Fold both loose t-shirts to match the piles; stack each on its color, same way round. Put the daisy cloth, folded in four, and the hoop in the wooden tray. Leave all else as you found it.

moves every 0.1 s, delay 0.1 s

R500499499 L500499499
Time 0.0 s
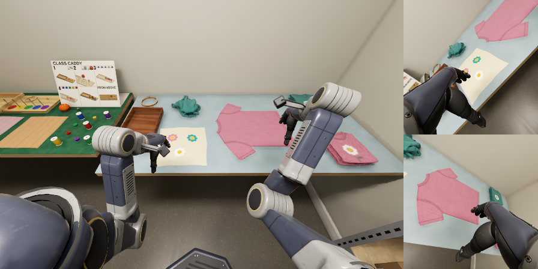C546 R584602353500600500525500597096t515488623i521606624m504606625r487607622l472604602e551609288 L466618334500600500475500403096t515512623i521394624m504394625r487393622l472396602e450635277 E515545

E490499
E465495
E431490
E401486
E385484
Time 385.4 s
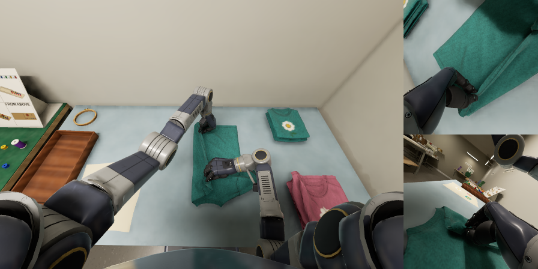C555 R513664304450586490413450500000t515540624i522552626m502550625r487547622l473549609e556635237 L505665368450587503413450502000t517462625i522449626m508451626r487453622l472451609e473602303 E500555

R492497498500500498500
R492498499500500498500 L500500499
R494500499 L500501499
R496502499500500501500
R497504499500501502500 L500500498
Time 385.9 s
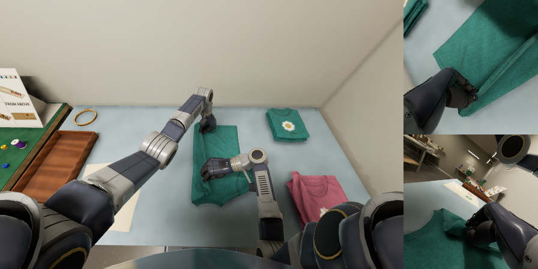C555 R510664303452587490412452500000t515540624i522552626m502550625r487547622l473549609e556635237 L505665369450587503413450502000t517462625i522449626m508451626r487453622l472451609e473601303 E500555

R498505499500501502500
hold
hold
hold
hold
R500499499500499499500t504530486i497480491m502492496r500501500l499501500 L500499499500500497500t502465483i497519492m497509495r500499500l500499500
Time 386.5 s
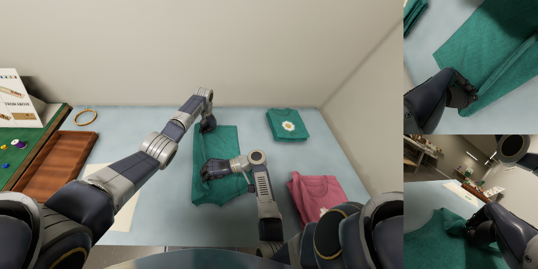C555 R509665303450586490413450500000t514540624i522552626m502550625r487547622l473549609e556635236 L505665368450587503413450502000t517462625i522449626m508451626r487453622l472451609e473601303 E500555

R500498499500499498500t503516493i498492496m501501498r500508501l498507501 L501499499499500493500t501480491i498506497m496499498r499492501l498494501
R499497499500500496500t501493500i499511500m501515501r499521501l498519502 L501498499499500489500t499505498i499488500m498485500r499479501l497481501
R499496499500500495500t501480501i500519500m501519501r499523500l500524500 L502497499499500486500t499519499i500479499m499476500r499476500l500477500
R500496499500500494500t501476501i499518499m502515499r501514499 L503498499499500484500t499524500i500479499m500479500r501485499
R501496499501500493500t500484500i500514499m501511499r501509499 L504498499498500483500t500516501i500487500r501491499l501491499
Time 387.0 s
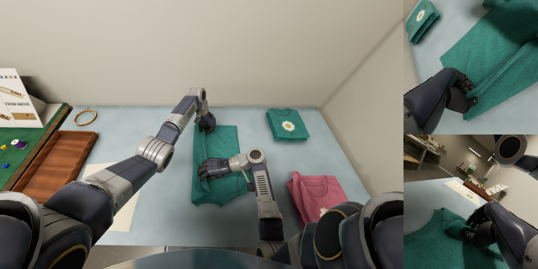C555 R509664303456589489410456500023t515528624i521566626m503566626r486569622l471570610e557635237 L507665368467594502406467503024t515472624i521433626m504432625r486431622l470430610e470605302 E500555

R501496499500500493500t500495500i500506500l501505499 L504498499498500483500t500505500i500496500l501495499
R502496499500500494500i500502500l501503500 L506498499498500483500
R502496499500500494500 L506499499498500483500l501498500
R502497499500500493500 L507499499498499483500
R503497499500500493500 L507499499498499484500
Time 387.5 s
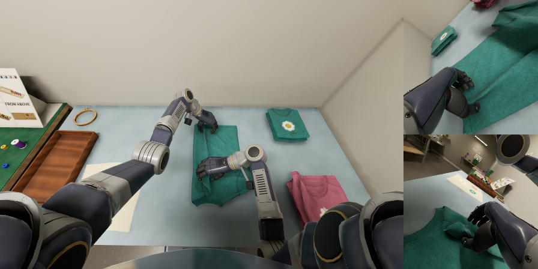C555 R511663303467594490406467500041t515519624i521575625m504574625r487575622l472577609e557635237 L512665368498600498400499504041t515481624i521425625m504425625r487425622l472423609e466607301 E500555

R503497499500500494500 L507499500499500485500
R503498500500500496500 L506499500499500488500
R502498499500500497500 L505498499499500491500
R503494499500500498500 L504494498499500496500
R505489499500500498500 L502489497498500500500
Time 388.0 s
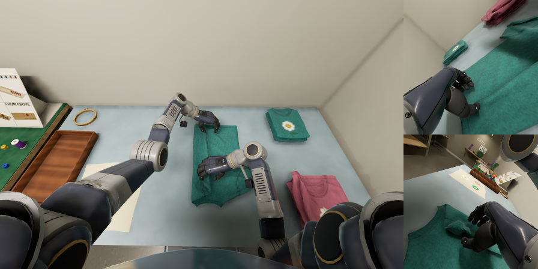C555 R513662303476596489403476500041t515519624i521575625m504574625r487575622l472577609e558636239 L516664369521598496402521503041t515481624i521425625m504425625r487425622l472423609e465606302 E500555

R509484500500500497500 L502484497498501501500
R511481500500500496500 L502481497498501501500
R513478502500500496500 L502478496497501502500
R515477503500500496500 L501477495496501503500
R519478505500500495500e515499519 L498477493497500502500
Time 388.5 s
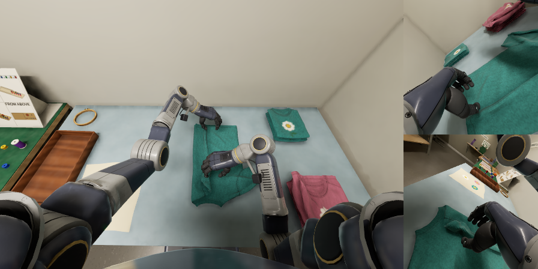C555 R519652304482598490402482500041t515519624i521575625m504574625r487575622l472577609e560636243 L517655367518598491402519503041t515481624i521425625m504425625r487425622l472423609e466606302 E500555

R523481508500500496500 L494478489499499502500
R527484512500500497500 L488480484499499502500
R529486517500500498500 L483481481499500502500
R531487522500500498500 L478483479500500502500
R531488526500500498500e527490531 L475484476500499502500
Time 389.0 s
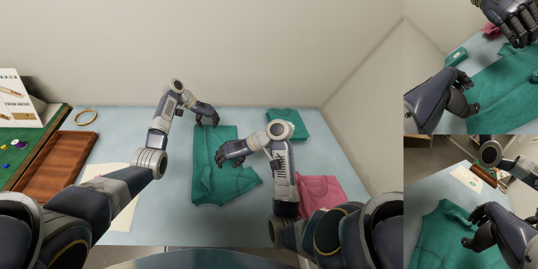C555 R533643311488599490401488500041t515519624i521575625m504574625r487575622l472577609e568634254 L511644360514598490401515502041t515481624i521425625m504425625r487425622l472423609e465612298 E500555

R530490529500500498500e535485531 L473485474499499502500
R529491531500500498500e540479529 L472487473499499502500
R525493532500500498500e539475527 L473490472500500502500
R520495533500500498500e535474526 L475492471500500502500
R514497532e529474525 L478494472499499502500
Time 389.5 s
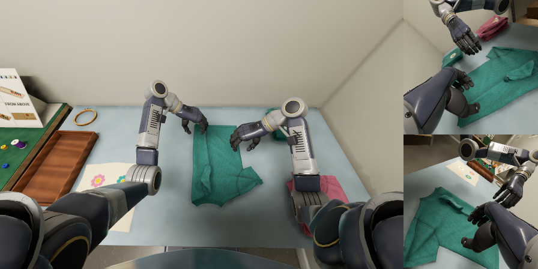C555 R548638328491599489400491500041t515519624i521575625m504574625r487575622l472577609e587625269 L497637346511599491401511501041t515481624i521425625m504425625r487425622l472423609e459621288 E500555

R509499531501501499500e519477524 L480496472499499502500
R505503532e508481523 L482497472
R503506533501501499500 L483497471499499501500e486509483
R503510534501502499500 L484498470499499502500e477509481
R502512534 L485499470e474509480
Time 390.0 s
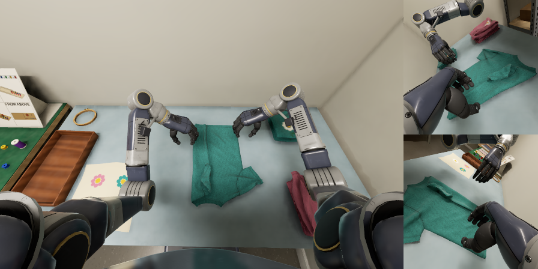C555 R553640347493599489400493501041t515519624i521575625m504574625r487575622l472577609e595613283 L487635331508599490400508498041t515481624i521425625m504425625r487425622l472423609e455628277 E500555

R501513531501501499500 L487499471500499501500e477507481
R501514528 L489499473e481506481
R501513525501501499500 L492499477e485504484
R500511521 L493499481499500500500e488502487
R500509516 L495499484499499501500e491501490
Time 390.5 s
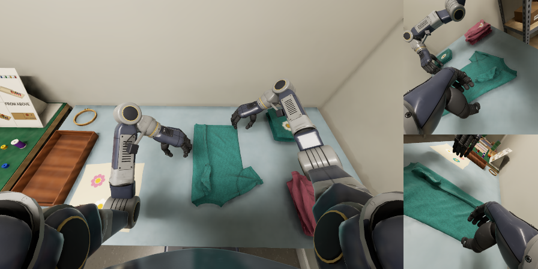C555 R554647363494599490400494503041t515519624i521575625m504574625r487575622l472577609e591605295 L481634317507599491400506497041t515481624i521425625m504425625r487425622l472423609e444632266 E500555

R500507512 L496500487e493501492
R500503506
R500501501
L500499499
hold
L500500499
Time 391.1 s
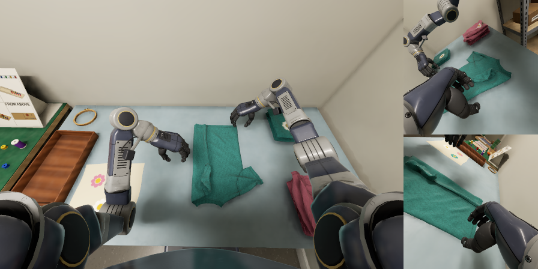C555 R554650368494599490400494503041t515519624i521575625m504574625r487575622l472577609e588601300 L480634313506599490400506496041t515481624i521425625m504425625r487425622l472423609e441632262 E500555

L501502498
L503504497500500501500
R499500499 L505505497500501502500
L505507496
R499500499 L506508495500500502500
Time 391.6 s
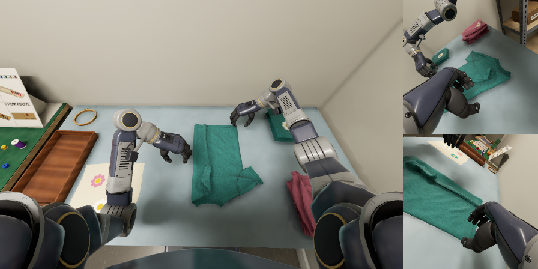C555 R554650368494599490400494503041t515519624i521575625m504574625r487575622l472577609e588601300 L481636312504599490400504497041t515481624i521425625m504425625r487425622l472423609e441633261 E500555

R500500499 L507509495500500502500
R500501499 L508510495500501502500
R499501499 L508512495500501503500
R499501499 L509514495501501504500
R499501499 L509515495501501503500
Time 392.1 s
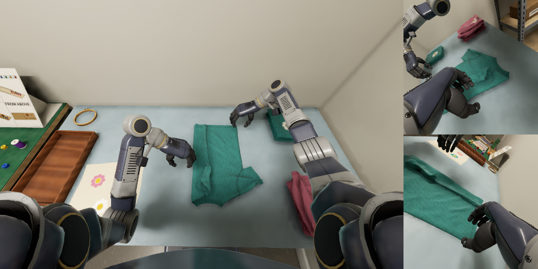C555 R554651368494599490400494503041t515519624i521575625m504574625r487575622l472577609e587601300 L485642310499599489400499498041t515481624i521425625m504425625r487425622l472423609e443634258 E500555

R499501499 L510516494500501503500
R499501499 L510517495500500504500
R499501499 L510519495500501505500
R499502499 L510521495500501504500
R499502499 L509523495500500504500
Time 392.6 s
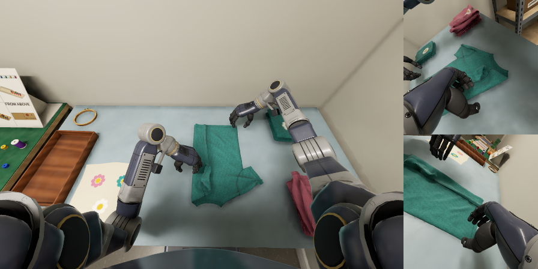C555 R553652368494599490400494503041t515519624i521575625m504574625r487575622l472577609e587601300 L491652308491599489400491500041t515481624i521425625m504425625r487425622l472423609e446635254 E500555

R499502499 L508524496501500505500
L509522497501500505500
R499501499 L511518497500500504500
R499502499 L516511498
R499502499 L522505499
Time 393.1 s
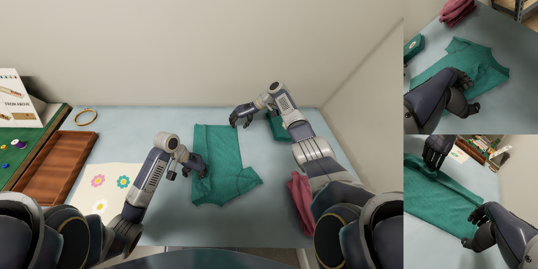C555 R553653368494599490400494503041t515519624i521575625m504574625r487575622l472577609e587601300 L496664306483598489401483500041t515481624i521425625m504425625r487425622l472423609e447635251 E500555

R499502499 L524501499501500500500
R499501499 L524500499
R499501499 L524500499
R499502499 L524500499
R499502499 L524499499
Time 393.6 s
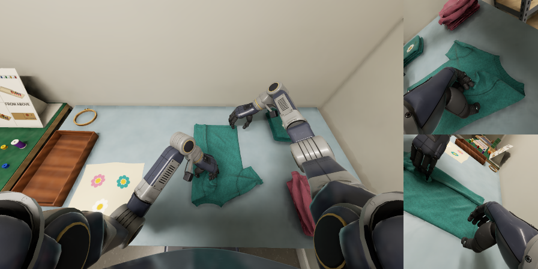C555 R553655368494599490400494503041t515519624i521575625m504574625r487575622l472577609e586601301 L509665306483598490402482500041t515481624i521425625m504425625r487425622l472423609e447634257 E500555

R499501499 L525499499
R499501499 L525499499
R499501499 L524499499
R499502499 L522497499500499499500
R499502499 L521494499500498498500
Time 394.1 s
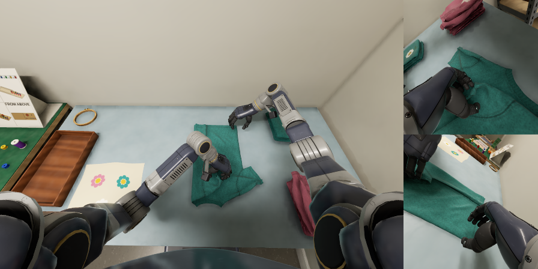C555 R553656369494599490400494503041t515519624i521575625m504574625r487575622l472577609e585601301 L523665306483598489402482500041t515481624i521425625m504425625r487425622l472423609e450632267 E500555

R499501499 L519488500500497498500
R499501499 L517484501500496498500
R499501499 L517482501501496498500
R499501499 L517483501501496498500
L510489500
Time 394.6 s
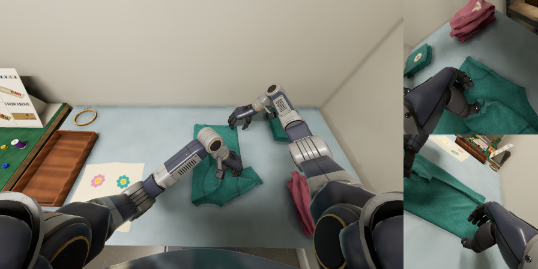C555 R552657369494599490400494503041t515519624i521575625m504574625r487575622l472577609e585601301 L534657307486598489401485493041t515481624i521425625m504425625r487425622l472423609e454629274 E500555

hold
R498499499 L499499499
hold
hold
hold
L499500500
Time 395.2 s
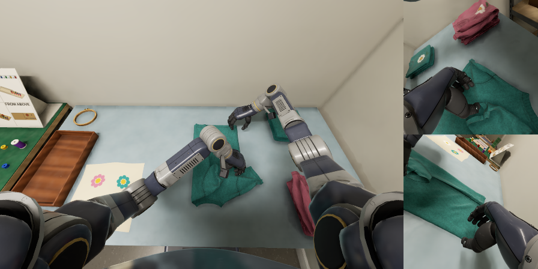C555 R552658369494599490400494503041t515519624i521575625m504574625r487575622l472577609e584601301 L536656307487599489401486492041t515481624i521425625m504425625r487425622l472423609e455628276 E500555

hold
hold
hold
R499500498 L508497500500497499500
R499501499 L518495500500494498500
R499502499 L523495500500493498500
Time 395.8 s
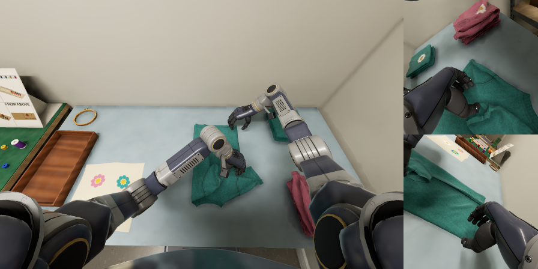C555 R552658369494599490400494503041t515519624i521575625m504574625r487575622l472577609e585601301 L537655308488599488401487490041t515481624i521425625m504425625r487425622l472423609e456628276 E500555

R499502499 L524496500501493498500
R499502499 L524496501501493497500e510494509
R499501499 L524497500501493497500e510494509
R498501499 L522497500501493497500
L520498499501494498500
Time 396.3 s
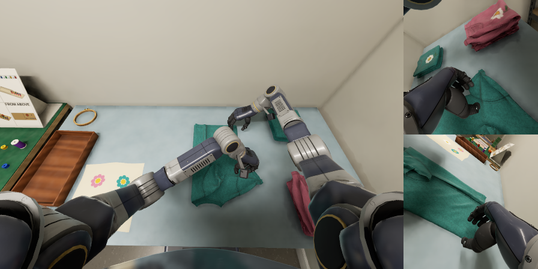C555 R552659369494599490400494503041t515519624i521575625m504574625r487575622l472577609e584601301 L550653309493599488403491477041t515481624i521425625m504425625r487425622l472423609e461625281 E500555

R499501499 L518499499500495498500
R499501499 L516500499500496498500
R499501499 L514502500
L513505499
R499500498 L511507499
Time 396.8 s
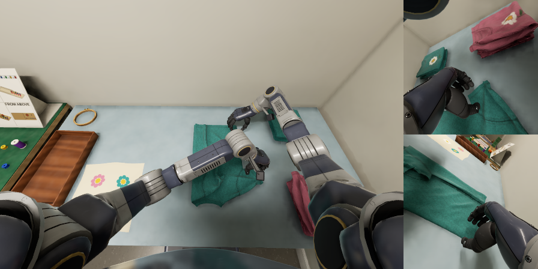C555 R552660369494599490400494503041t515519624i521575625m504574625r487575622l472577609e583601302 L561654309497599488405493469041t515481624i521425625m504425625r487425622l472423609e467623283 E500555

R498500498 L509507499
R499500499 L507507499
R499500499 L507507499
L505506499
L504504499
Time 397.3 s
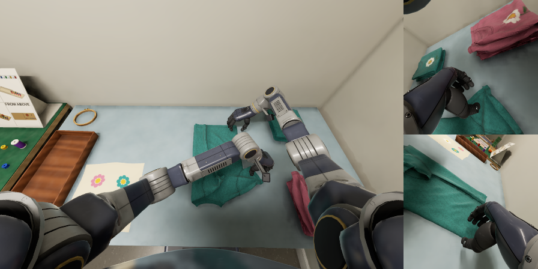C555 R552661369494599490400494503041t515519624i521575625m504574625r487575622l472577609e583601302 L566658309497599488405493469041t515481624i521425625m504425625r487425622l472423609e470621284 E500555

L502502499
R499500498 L500500499
hold
R499499499
hold
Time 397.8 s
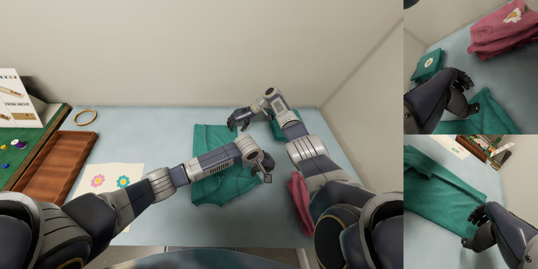C555 R552661369494599490400494503041t515519624i521575625m504574625r487575622l472577609e583601302 L567659309497599488405494469041t515481624i521425625m504425625r487425622l472423609e471621284 E500555

R499499499 L499500499
R499502498 L499503499
R499505498 L499507499
R499509498 L500510499
R499511499 L500512499
R499511499 L500514499
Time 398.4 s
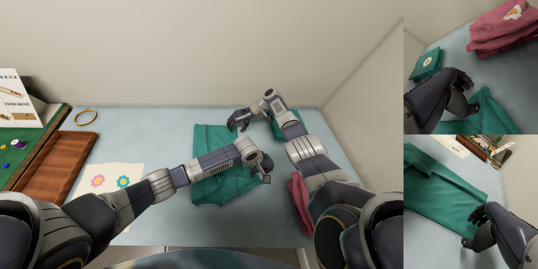C555 R552664369494599490400494503041t515519624i521575625m504574625r487575622l472577609e582601302 L568662309497599488405493470041t515481624i521425625m504425625r487425622l472423609e471622283 E500555

R499511499 L499514499
R499509498 L499511498
R499507498 L499508498
L500504499
L499502500m500500501
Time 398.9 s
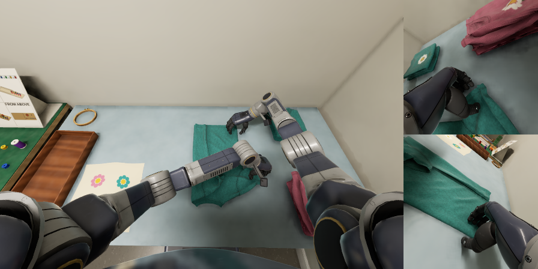C555 R552669370494599490400494503041t516519624i521575625m504574625r487575622l472577609e579600304 L568669309497599488405494470041t515481624i521425625m504425624r487425622l472423609e471623282 E500555

R499504498
hold
Rt499504500i500496500m500496500r500496500l500496500 Lt500496500i500505500m500502501r500504500l500504500
R498504497t499505500i500495500m500495500r500495500 L497502499t500495500m500504501r500505500l500505500
R496504497i500495500r500495500l500496500 L496502499i500505500r500505500l500505500
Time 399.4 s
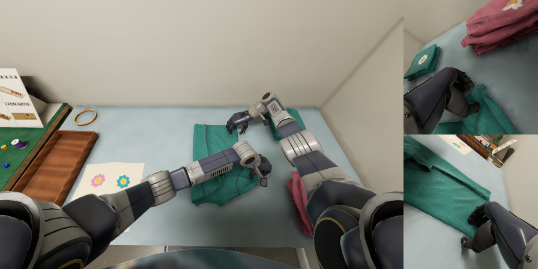C555 R552669370495599491400495503038t516519624i521572625m504572625r487573622l472575609e579600305 L568669309498599488405494470036t515479624i521428626m504427625r487427622l472425609e471623282 E500555

R495504497t499505500i500495500m500495500r500495500l500495500 L495502498t500496500i500505500m500504500r500505500l500505500
R495504497t499506500i500495500m500495500r500495500l500495500 L495502498t500496500i500505500m500504500r500505500l500505500
R495504497i500495500m500495500r500495500l500495500 L495502498i500506500m500504500r500505500l501505500
R495504497t499508499i500495500m500495500r500495500l500495500 L495502498t500496500i500506500m500504501r500505500l501505500
R495504497i500495500m500495500r500495500l500495500 L495501498t500496500i500506500m500503501r500505500l500505500
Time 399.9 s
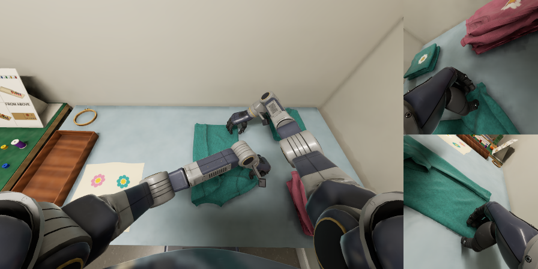C555 R550669370495599491400495503030t516519625i521564625m504565625r487565622l472567609e578600305 L567669309498599488405494470023t515473624i521436626m504434624r487435622l472433609e470623282 E500555

R495504497t499508499i500494500m500495500r500495500l500494500 L495502498t500496500i500506500m500504501r500505500l500505500
R495504497t500506500i500494500m500496500r500495500l500494500 L495502498t500496500i500506500m500504500r500505500l500505500
R496504497t500505500i500494500m500496501r500495500l500494500 L495502498t500496500i500506499m500504500r500505500l500505500
R496504497t500506500i500494500m500496501r500495500l500494500 L495502499t500496500i500507499m500504500r500505500l500505500
R496504497t500508500i500494500m500496501r500495500l500494500 L496501499t500496500m500504501r500505500l500505500
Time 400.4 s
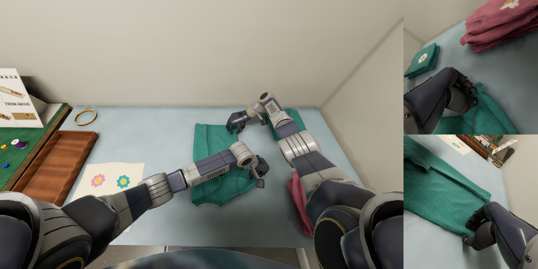C555 R549669370494599491400495503016t515525625i521556626m504557625r487556622l472558609e578601305 L565669308498599488405494470009t515467624i521446625m505440625r487443622l472442609e469624281 E500555

R496504497t500508499i500494499m500496500r500495500l501494500 L496501499t500495500i500504500m499503501r500505500l500505500
R497504497499501500500t500507499i500494498m500496500r500494500l501494500 L496501498t499495500i500504500m499504501r500506500l500505500
R498504497t500508500m500496501r500494500 Lt499495500i500505499m500504500r500506500l500505500
Rm500497501 L497502499t500494500m500505500
Rt500509499m500496500 Lt500492499m500505500
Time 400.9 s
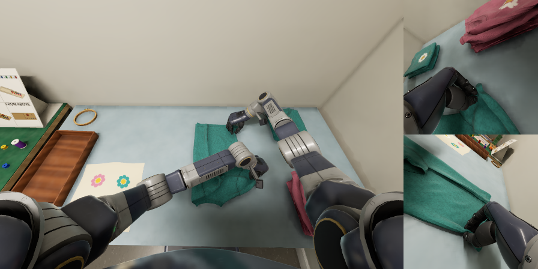C555 R547669370494599491400494504003t515531626i521549625m504550625r487548622l473549610e577601305 L564669308498599488405494470000t515464625i522450626m504447625r487452622l472450610e468625280 E500555

Rt500512498m500497500 Lt500497499i499502499m500505500
Lt500494499i499503499m500501500
Rt501513496 Lt501482494i498510496m501503498
Rt502526491i499490497m500496498 Lt503471488i498516493m501505496
Rt504536484i498484493m501492496 Lt505463481i498521490m501508495
Rt504538482i498482492m501492496 Lt505464482
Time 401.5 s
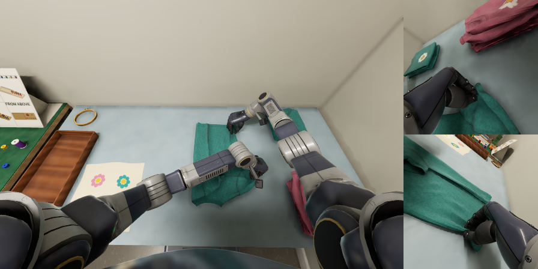C555 R547669371494599491400495504000t515534626i521550625m504547625r487546622l473549610e578601305 L564669308497599488405494470000t515461625i521449626m504450625r487453622l472451609e468625280 E500555

hold
hold
hold
R499502496499500499500 L498498500500499499500
R499500496500500498500 L498493500501499498500
R498497497500500497500 L497489499501500497500t504468485i498520491m500508496
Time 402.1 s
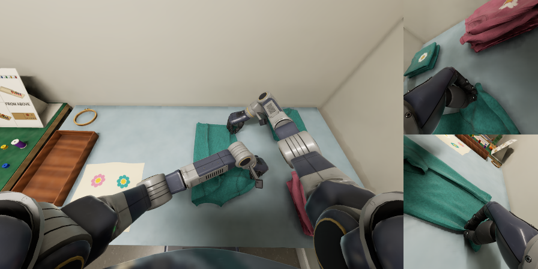C555 R547669370495599490400495504000t515535625i521549625m506547625r487546622l473549610e578601304 L564669308498599488405494469000t514460625i521449626m505449625r487453622l472451609e468625280 E500555

R498494497500500496500 L495485499502500496500t503476490i499515494m500505498
R497492497500500496500 L493482499502500495500t502482493i499512495m500504498
R496491498501500495500 L491481499502500495500
R494491499501500494500 L487480499502500494500
R492491498501500493500 L482480499502500494500
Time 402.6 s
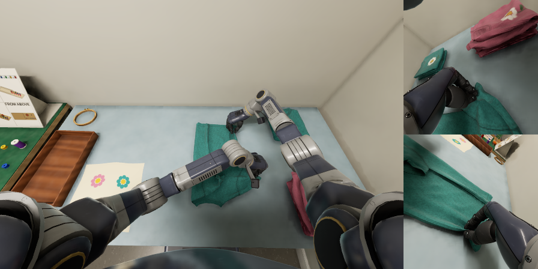C555 R546666369502600491400502504000t515535625i521549625m506547625r487546622l473549610e580603302 L562661308506599491405503469000t513459625i522453625m504448626r487453622l472451609e463627277 E500555

R490492498501500493500 L478481499502500494500
R490493498502500494500e501498503 L476484499502500494500t504481493i498509496m501506497
R489494498502499494500 L475486499501500494500t504477491i498511495m501507497
R489494499501500493500 L474488499501500495500t505474489i498513494m501508496
R488495499501500493500 L473492499502500495500t506478491i499511495m500507496
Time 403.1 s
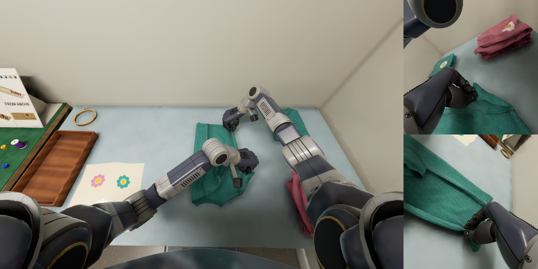C555 R543662369514599494401514503000t515535626i521549625m506547625r487546622l473549610e581603301 L551651308518598495406515469000t511459625i520453624m504448626r487453622l472451609e455632267 E500555

R488497499501500493500 L472495500502501495500t507474489i500512494m500508496
R488498499501500493500 L472497499502501494500t507471487i498513494m500509495
R488498499501499493500 L472499499502500494500t506474489i499508496m501509496
R489499499501499493500 L472500499501500495500t506479492i501505498m501508497
R489501498502500494500 L472501499501500495500t506482493i500504498
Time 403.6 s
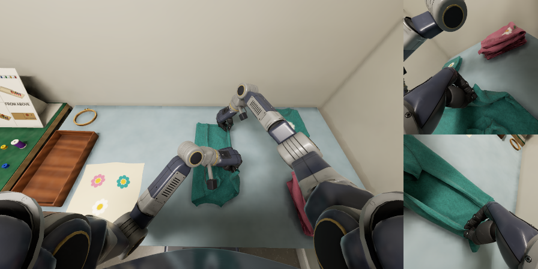C555 R537661369527596496404527503000t515535626i521549625m506547625r487546622l473549610e577602304 L536648308528596499408527470000t510457624i519459622m503447626r487453622l472451609e450635250 E500555

R489503499502500494500 L472503500502500495500t506485494i500502499m501508496
R490504498501499493500 L472507500502500494500t506486495
R492503499501499493500 L473511499502500494500
R493504499501499493500 L476513499502500494500i499502499
R495505499501500494500 L480515500502500494500
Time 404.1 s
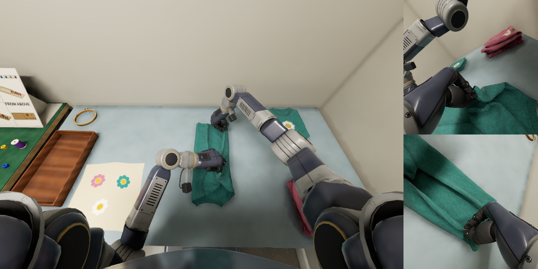C555 R532662369539592498408539503000t515535625i521549625m506547625r487546622l473549610e573601306 L522651308539592502412537471000t511456624i521459622m503446627r487453622l472451609e452635234 E500555

R495505499501500495500 L484516499502500494500
R497504499501500495500 L489516499502501495500
R498503498501499496500 L493514500501501495500
R500502499501499497500 L495512500501500496500
R500501499500500498500 L497509499501499497500
